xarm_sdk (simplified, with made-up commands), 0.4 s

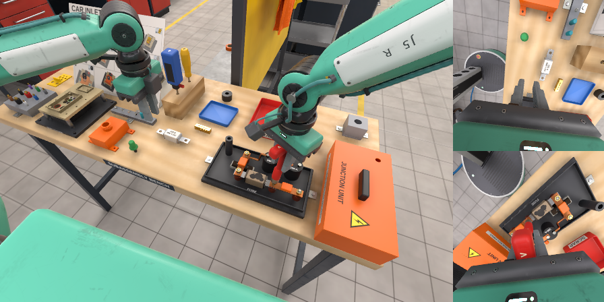R 460 5 135, 0 0 -100, 57 82 0, 21. L 483 354 169, 0 0 -100, 100 -6 0, 18. Base. Camera 128 27 546, 60 20 -77, 32 -95 0
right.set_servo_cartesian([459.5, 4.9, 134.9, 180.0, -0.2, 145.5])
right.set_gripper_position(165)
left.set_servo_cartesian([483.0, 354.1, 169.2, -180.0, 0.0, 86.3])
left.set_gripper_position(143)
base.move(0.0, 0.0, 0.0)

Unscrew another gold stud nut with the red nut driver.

right.set_servo_cartesian([457.8, 4.2, 132.8, 180.1, 0.0, 108.1])
right.set_gripper_position(0)
left.set_servo_cartesian([482.6, 354.2, 169.3, -180.0, 0.0, 86.3])
base.move(0.0, 0.1, 0.0)
